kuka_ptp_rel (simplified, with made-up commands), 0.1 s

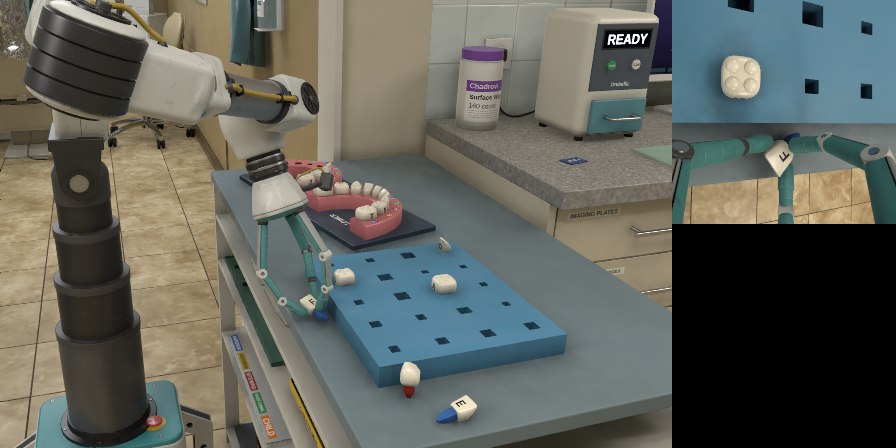R joints 69 92 -89 135 -130 80 -13, 327 -433 24, 23 -34 -91, -46 -86 20, 18, tips 0 -18 198, 10 6 197, -13 10 199. Torso joints 360. Base. Camera 66 -1328 527, 29 88 -37, 95 -31 2

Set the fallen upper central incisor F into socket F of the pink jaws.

PTP_REL {A1 1.04, A2 3.28, A3 1.25, A4 -0.24, A5 2.64, A6 -2.65, A7 0.85}
GRIP(3.9)
SET_thumb({thumb_x 0.0, thumb_y -4.8, thumb_z 2.1})
SET_index({index_x 6.1, index_y 2.6, index_z 3.9})
SET_middle({middle_x -6.5, middle_y 2.4, middle_z 3.0})
